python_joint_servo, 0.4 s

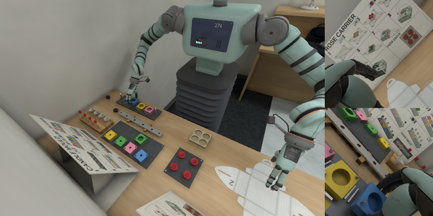R joints -19 58 -17 119 33 -51 54, 302 -365 849, 0 0 -100, 100 1 0, 45, tips 12 10 105, 18 68 105, 3 68 105. L joints 9 60 -8 108 68 -75 46, 449 400 982, 0 0 -100, -100 0 0, 81, tips 13 10 103, 18 -89 104, 3 -89 105. Torso joints 360. Base. Camera 813 236 1467, -60 -43 -67, -56 83 -3
right.servo_j([-0.340, 1.004, -0.290, 2.077, 0.581, -0.894, 0.942])
right.gripper.move(0.045)
right.move_thumb(0.012, 0.010, 0.105)
right.move_index(0.018, 0.068, 0.105)
right.move_middle(0.003, 0.068, 0.105)
left.servo_j([0.151, 1.055, -0.147, 1.885, 1.189, -1.317, 0.804])
left.gripper.move(0.081)
left.move_thumb(0.013, 0.010, 0.103)
left.move_index(0.018, -0.089, 0.104)
left.move_middle(0.003, -0.089, 0.105)
torso.move(0.360)
base.move(0.000, 0.000, 0.000)

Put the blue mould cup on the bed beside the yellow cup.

right.servo_j([-0.333, 1.003, -0.301, 2.063, 0.579, -0.881, 0.929])
right.gripper.move(0.030)
right.move_thumb(0.012, 0.025, 0.103)
right.move_index(0.018, 0.059, 0.105)
right.move_middle(0.003, 0.061, 0.104)
